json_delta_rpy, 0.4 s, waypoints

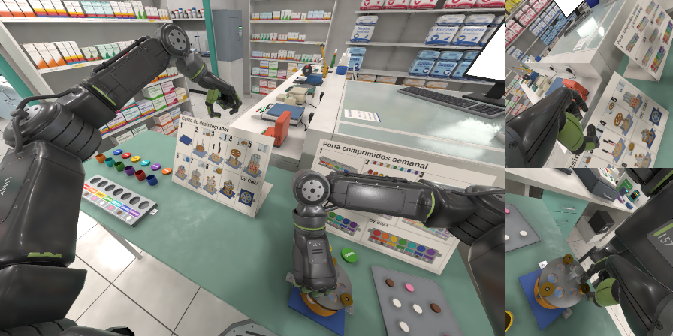R 252 -91 114, 0 0 -100, -96 -27 0, 0, tips 3 37 124, 27 58 125, 7 45 69, -10 42 61, -22 41 56. L 603 201 321, 0 -1 -100, -64 77 0, 16, tips 17 -25 107, 17 -69 108, 7 -44 74, -10 -41 66, -21 -39 60. Base. Camera 107 17 553, 74 14 -65, 19 -98 0

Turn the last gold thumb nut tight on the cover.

{"right": {"position": {"x": 0.2, "y": 0.0, "z": -0.8}, "thumb": {"thumb_x": 12.9, "thumb_y": 3.9, "thumb_z": -2.9}, "index": {"index_x": -7.9, "index_y": -4.9, "index_z": -3.2}, "middle": {"middle_x": 0.0, "middle_y": 0.0, "middle_z": -0.3}, "ring": {"ring_x": 0.0, "ring_y": 0.0, "ring_z": 0.1}, "little": {"little_x": 0.5, "little_y": 0.0, "little_z": -0.3}}, "left": {"position": {"x": 0.2, "y": 0.1, "z": -0.2}, "thumb": {"thumb_x": -0.7, "thumb_y": 0.2, "thumb_z": 0.2}, "index": {"index_x": -0.1, "index_y": 0.8, "index_z": 0.0}, "middle": {"middle_x": 0.0, "middle_y": -0.3, "middle_z": -0.5}, "ring": {"ring_x": 0.0, "ring_y": 0.3, "ring_z": -0.4}, "little": {"little_x": 0.4, "little_y": -0.1, "little_z": 0.1}}, "base": {"forward": -0.1, "left": 0.3, "turn_left": 0.0}}
